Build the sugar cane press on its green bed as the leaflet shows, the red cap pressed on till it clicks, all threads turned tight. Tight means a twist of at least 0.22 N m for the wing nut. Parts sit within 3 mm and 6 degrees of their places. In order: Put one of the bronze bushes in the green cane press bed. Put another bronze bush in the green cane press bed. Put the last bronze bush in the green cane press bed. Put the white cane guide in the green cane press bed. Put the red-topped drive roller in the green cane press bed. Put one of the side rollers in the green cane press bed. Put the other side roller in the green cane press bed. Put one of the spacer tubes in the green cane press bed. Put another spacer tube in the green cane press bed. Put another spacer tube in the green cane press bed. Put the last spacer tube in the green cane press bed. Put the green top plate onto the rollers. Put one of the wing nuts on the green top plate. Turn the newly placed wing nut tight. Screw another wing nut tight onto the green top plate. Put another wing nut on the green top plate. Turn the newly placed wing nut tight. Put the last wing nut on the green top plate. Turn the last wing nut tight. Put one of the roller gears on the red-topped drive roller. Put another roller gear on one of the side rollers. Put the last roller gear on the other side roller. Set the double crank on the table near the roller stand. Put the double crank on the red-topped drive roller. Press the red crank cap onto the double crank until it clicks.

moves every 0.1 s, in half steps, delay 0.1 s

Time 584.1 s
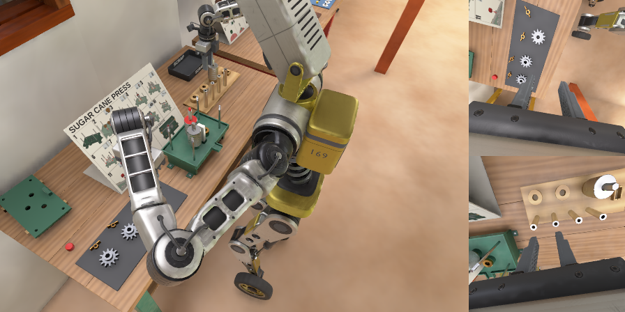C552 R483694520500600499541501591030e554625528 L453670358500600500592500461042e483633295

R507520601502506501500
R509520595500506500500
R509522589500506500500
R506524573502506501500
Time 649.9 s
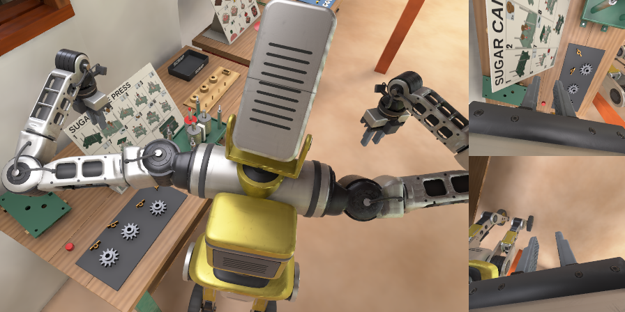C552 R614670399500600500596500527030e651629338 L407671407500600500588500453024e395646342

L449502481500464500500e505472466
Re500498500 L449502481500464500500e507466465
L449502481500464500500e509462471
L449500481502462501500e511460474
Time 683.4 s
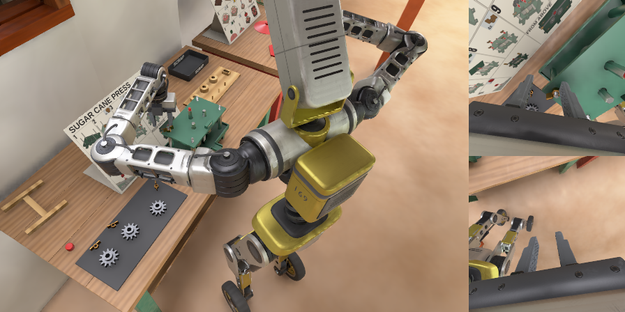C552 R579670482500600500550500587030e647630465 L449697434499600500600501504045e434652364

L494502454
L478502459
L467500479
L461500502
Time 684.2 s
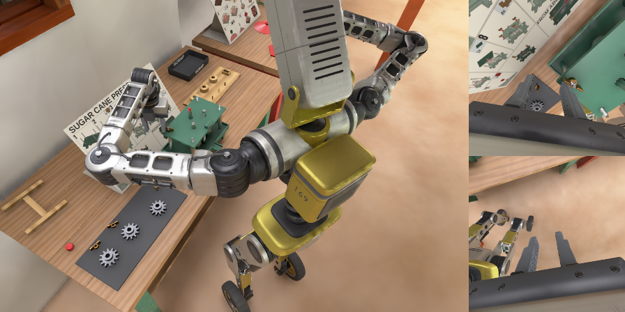C552 R579670482500600501550500587030e647630465 L442698429500600500600500504046e433651358

L514500540
L513500530
L532500512
L551500491
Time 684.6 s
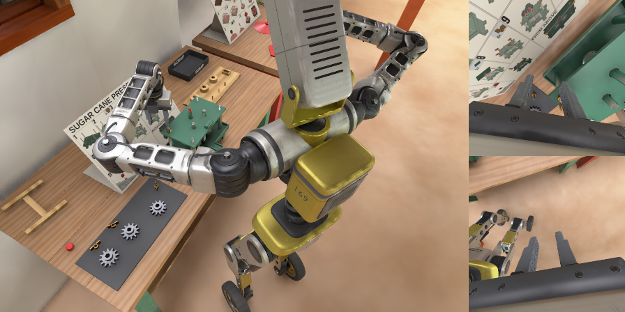C552 R579670482500600500550500587030e647630465 L445698438500600500600500504046e435652367

L545500466
L524500453
L509500465
hold
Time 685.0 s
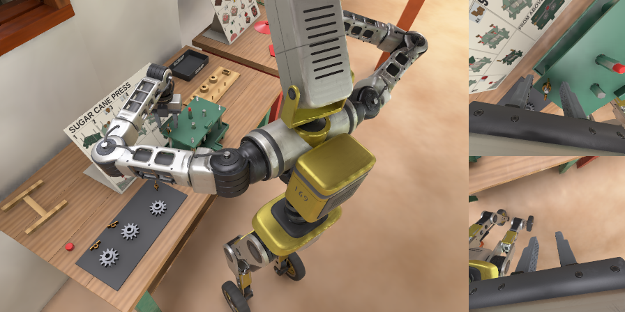C552 R579670482500600500550500587030e647630465 L453697432499600500600501504046e434652363

hold
hold
L500500500500546500464
L500500500500590500500e499492497
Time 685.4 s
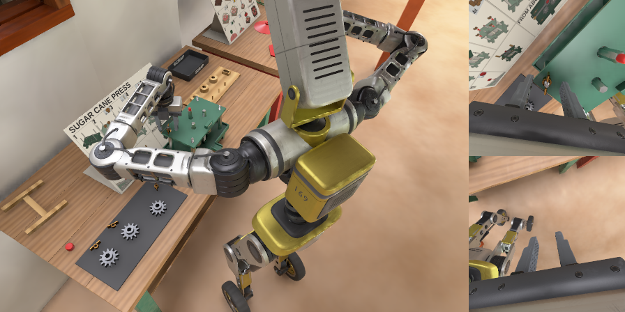C552 R579670482500600500550500587030e647630465 L454698430500600500600500504046e434652362

L500500500500606500500
L500500500500608500500
L500500500500608500500
L500500500500604500500
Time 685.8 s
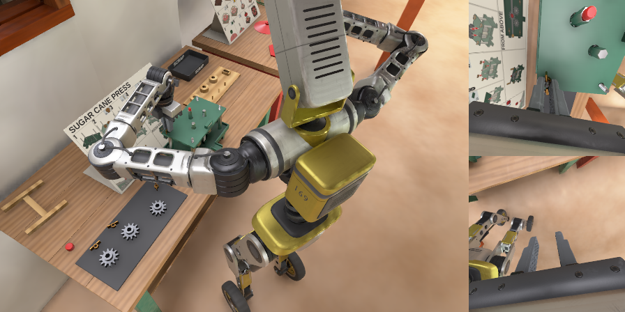C552 R579670482500600500550500587030e648629465 L454698430500600500576500435010e434651361

L500500500500584500500
L500500500500566500500
L500500500500558500500
L500500500500556500500
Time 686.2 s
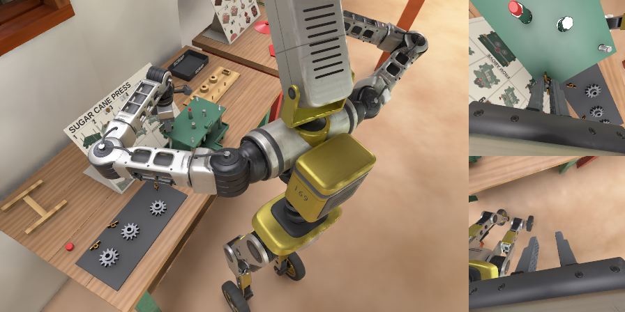C552 R579670482500600500550500587030e648629465 L454698430500600500521500402011e434651361

L500500500500556500500
L500500500500488500500
hold
hold
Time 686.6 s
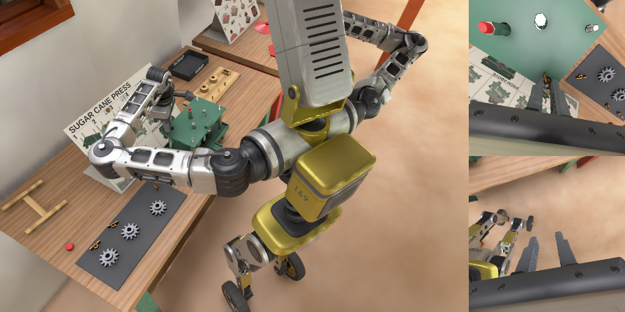C552 R579670482500600500550500587030e648629465 L454698430501600500500500400011e434651361

hold
hold
L500500500500512500500
L500500500500524500500
L500500500500528500500
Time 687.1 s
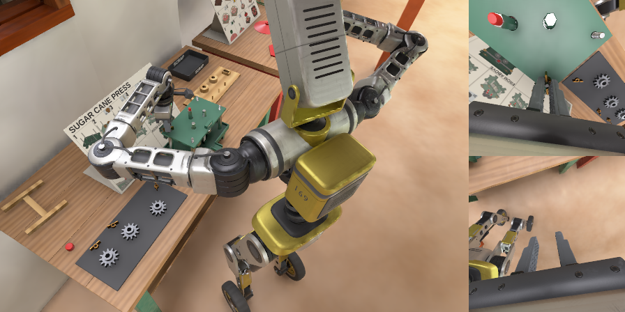C552 R579670482500600500550500587030e648629465 L454698430501600500502500400011e434651361

L500500500500526500500
L500500500500518500500
hold
hold
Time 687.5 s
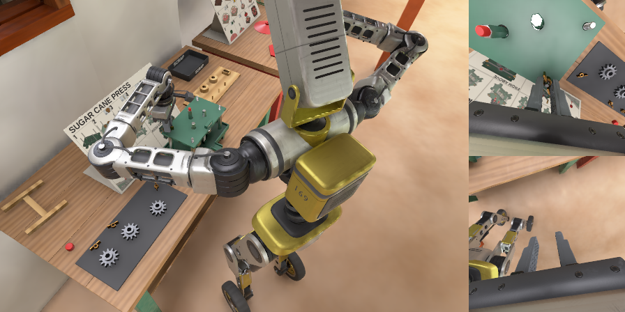C552 R579670482500600500550500587030e648629465 L454698430501600500486500401013e434651361

L500500500500504500510
L500500500500504500508
hold
hold
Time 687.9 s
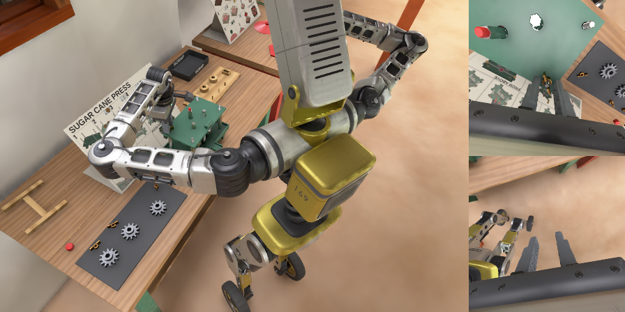C552 R579670482500600500550500587030e648629465 L454698430501600500485500401021e434651361

L500498500500500500500
L498484493500498500500
L494468481500492500529
L483466455500482500500
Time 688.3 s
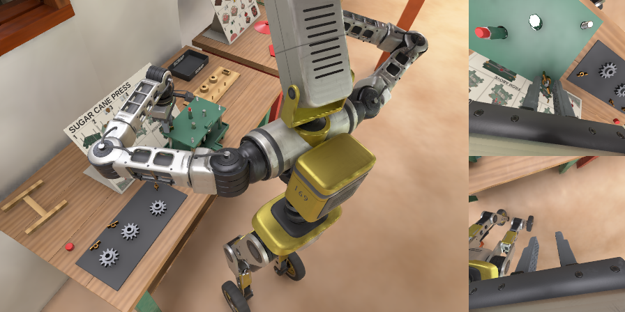C552 R579670482500600500550500587030e648629465 L453696430501600500485500401021e434650361

L476478431500474500500
L474514426500472500500
L476554433500474500500
L479576443500478500500
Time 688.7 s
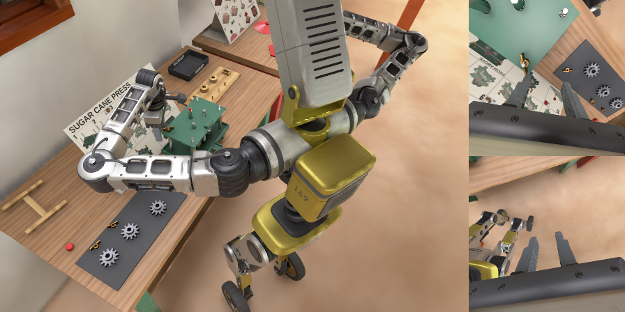C552 R579670482500600500550500587030e648629465 L449693417500600500502500400050e432649347

L481584450500480500500
L483586450498480499500
L482586452498482499500
L485582457500484500500
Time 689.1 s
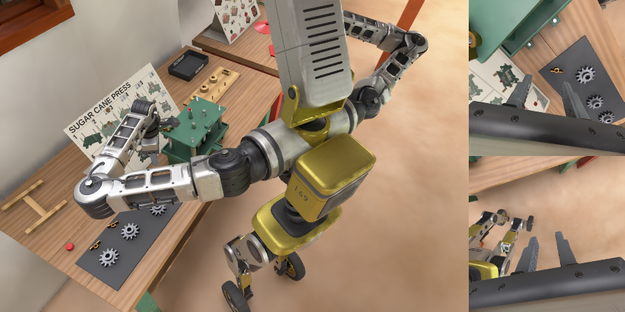C552 R579670482500600500550500587030e648629465 L444711405500600500519500402050e434652334

L488576467502486501500
L492566480
L498556493
L500542500
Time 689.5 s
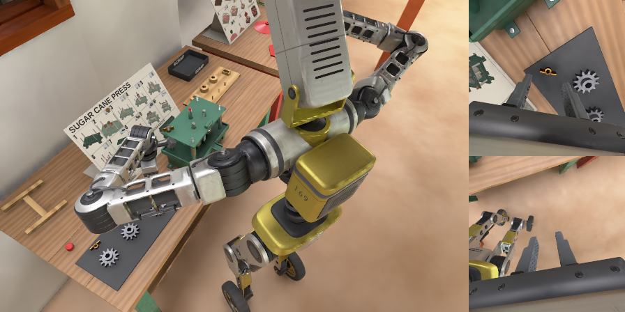C552 R579670482500600500550500587030e648629465 L442728398500600500528500404050e436655328

L500528500
hold
L500502500
hold
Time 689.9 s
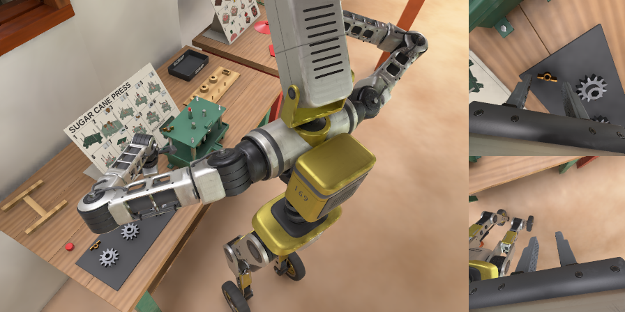C552 R579670482500600500550500587030e648629465 L442735397500600500528500404050e436657329

hold
L500516500497498501500
L500530500e498506512
L502532501
L500524500500498500500
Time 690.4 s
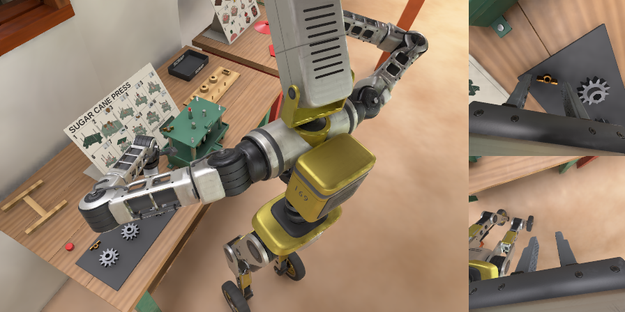C552 R579670482500600500550500587030e648629465 L442738397500600499529499404050e436658330

L501514498
hold
hold
L500500500500500500460
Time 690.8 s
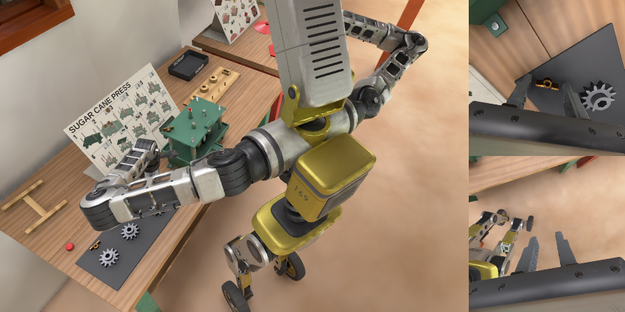C552 R579670482500600500550500587030e648629465 L442741397500600499530499404050e436659331

L500500500500500500460
L500500500500500500463
hold
L500496500
L500480500
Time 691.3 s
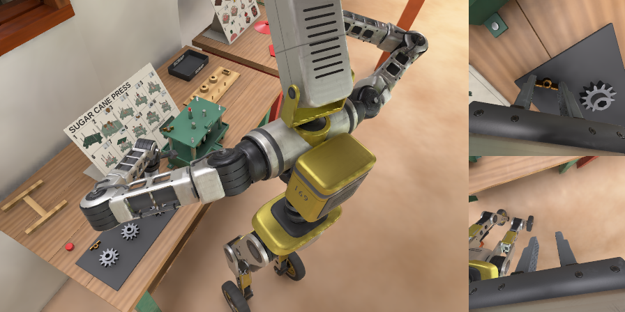C552 R579670482500600500550500587030e648629465 L442741397500600499530499404037e436659331

L500460500
L501444503
L506432506500498500500
L514424515500494500500
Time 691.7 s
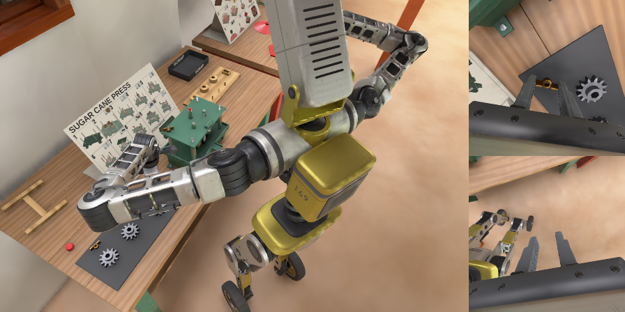C552 R579670482500600500550500587030e648629465 L442733398500600499530500404037e435656330

L522418524500490500500
L528412530500486500500
L531410533498484499500
L532410536499486497500
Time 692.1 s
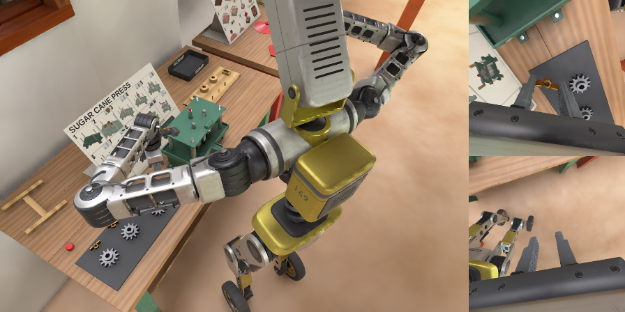C552 R579670482500600500550500587030e648629465 L446715402499600500537500407037e434653332

L532412538501486498500e491482547
L537418541500482500500e492478563
L545428550500478500500
L554446562500474500500
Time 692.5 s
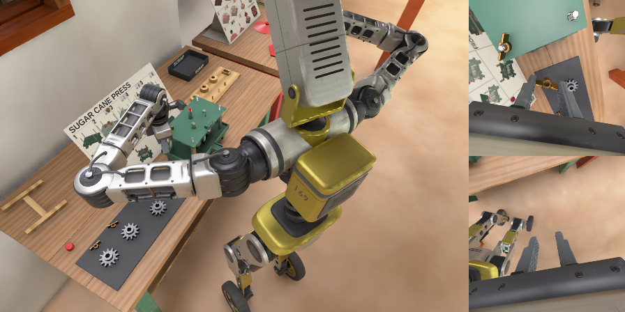C552 R579670482500600501550499587030e648629465 L454696411500600500548500412037e432649343

L562460569500470500500
L565468572500468500500e513478601
L566472574500468500500e518464594
L566478574502468501500
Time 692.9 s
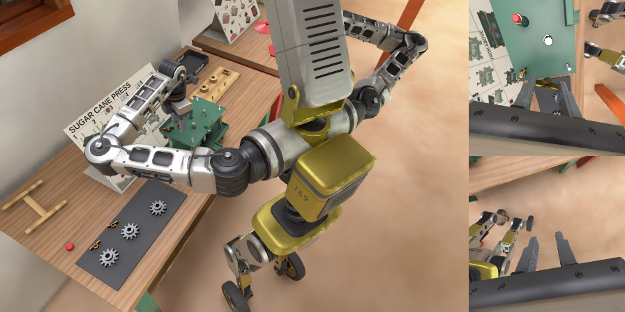C552 R579670482500600501550499587030e647630465 L467686425500600499566500425037e434646364

L566486574503468499500
L566502574501468498500
L566512576500468500500
L563520571502470501500
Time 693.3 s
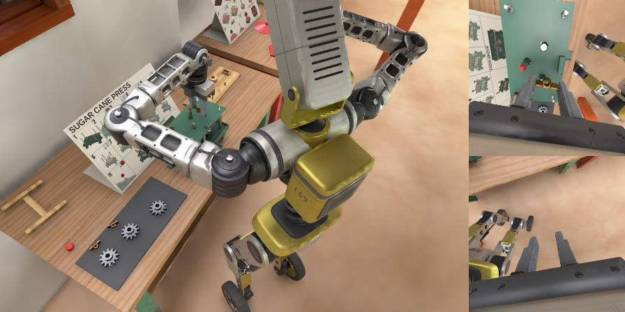C552 R579670482500600501550499587030e647630465 L482683442500600499582499443037e441642384

L557526563502472501500
L545528550502476501500
L535526541503482499500
L521524526503490499500
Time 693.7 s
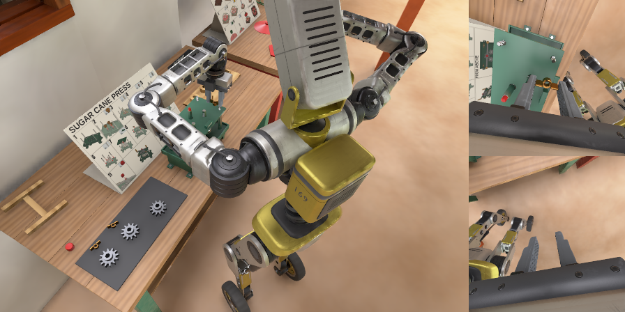C552 R579670482500600501550499587030e647630465 L494688456500600499593500462037e452643399

L511522512500496500500
L503512503
hold
hold
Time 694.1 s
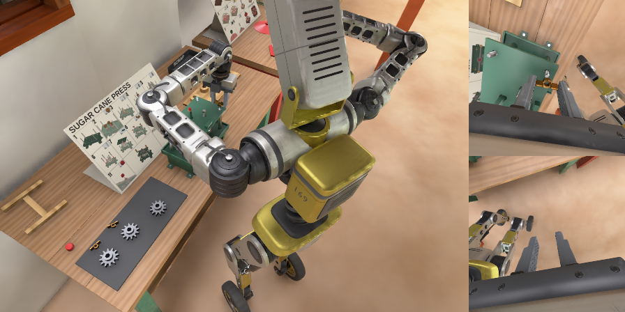C552 R579670482500600500550500587030e647630465 L498692459500600500594500467037e455645402

L499502502
L500504506
L501506509
L502508507
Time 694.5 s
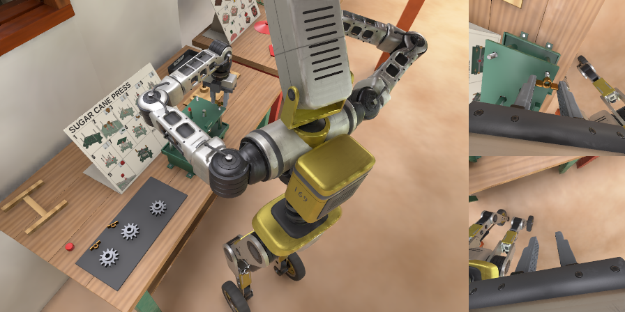C552 R579670482500600500550500587030e647630465 L498693460500600500594500467037e456646402

L499508502
L500508500
L500510500
L500510500
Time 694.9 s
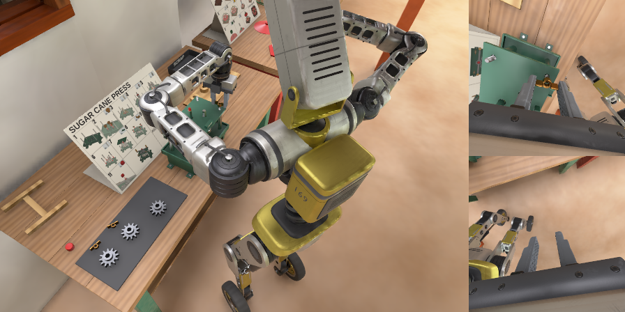C552 R579670482500600500550500587030e647630465 L498695461500600500594500467037e456646402

L500510500
L500510500
L500510500
L500508500
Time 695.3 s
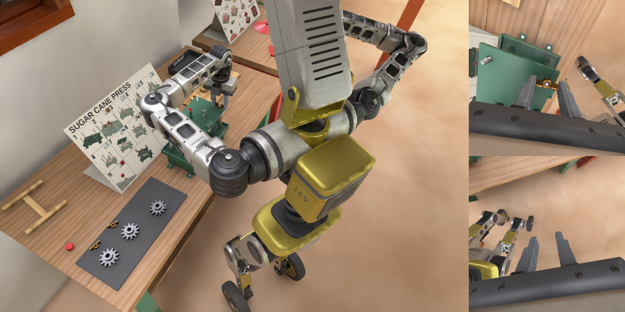C552 R579670482500600500550500587030e647630465 L498697461500600500594500467037e456648402

L500508500
L500506500
hold
L500500500
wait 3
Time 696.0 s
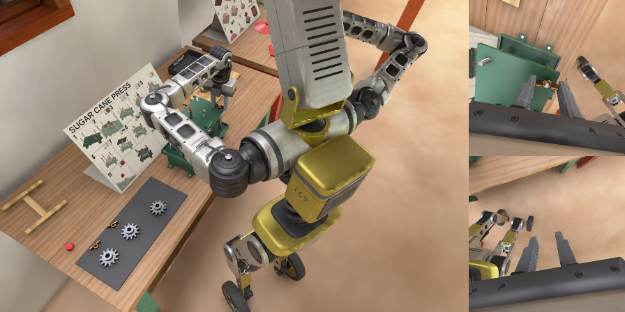C552 R579670482500600500550500587030e647630465 L498698461500600500594500467037e456648402

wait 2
L500500500500544500500
L500500500500590500500
L500500500500606500500
L500500500500600500510
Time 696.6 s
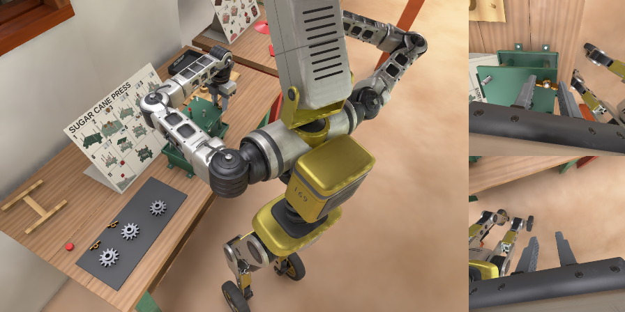C552 R579670482500600500550500587030e647630465 L498698461500600500571500430037e456648402

L500500500500562500509
L500500500500522500500
hold
L496500501
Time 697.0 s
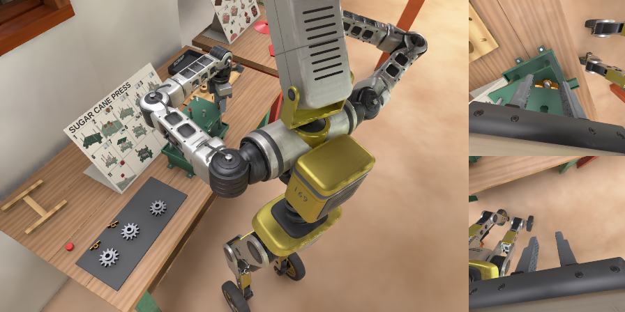C552 R579670482500600500550500587030e647630465 L498698461500600500540500408046e456647402

L475494506
L457490515
L458492526
L465492543
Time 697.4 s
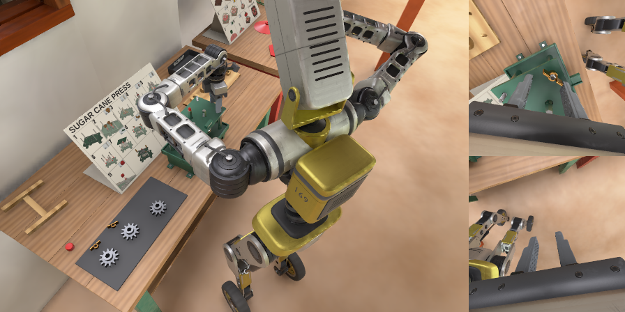C552 R579670481500600501550499587030e647630465 L492697461500600498539498408048e455647401

L498494550
L520498542
L535500528
L543500516
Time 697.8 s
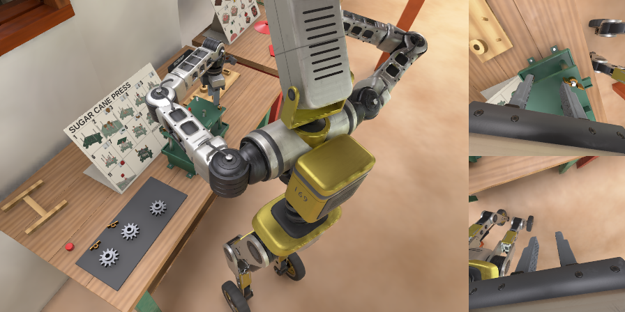C552 R579670482500600501550499587030e647630465 L492697470500600499540499408046e460646406

L545500498
L538500481
L516502465
L497502459
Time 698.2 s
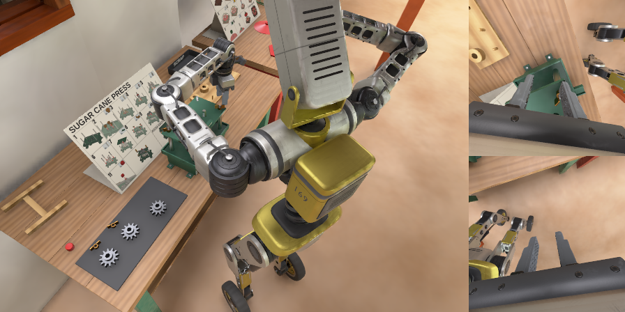C552 R579670482500600500550500587030e647630465 L500696469499600500540500408045e463646408

L476502463
L461502472
L453502491
L456500511
